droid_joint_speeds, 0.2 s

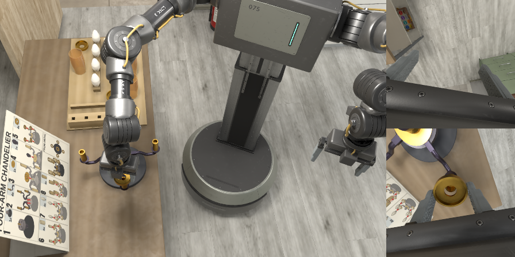R joints 93 21 -116 56 -70 15 117, 652 -296 192, 0 0 -100, -18 98 -1, 57. L joints 134 34 -123 105 -75 32 154, 506 290 445, 0 0 -100, 0 100 0, 110. Torso joints 892. Base. Camera 1109 33 1369, -52 -13 -85, -34 94 6

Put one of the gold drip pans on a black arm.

[-0.04, 0.00, 0.00, -0.02, 0.03, -0.01, -0.01, 0.55, 0.00, -0.01, 0.00, 0.00, 0.00, 0.00, 0.01, 0.00, 0.000, 0.000, 0.000, 0.00]
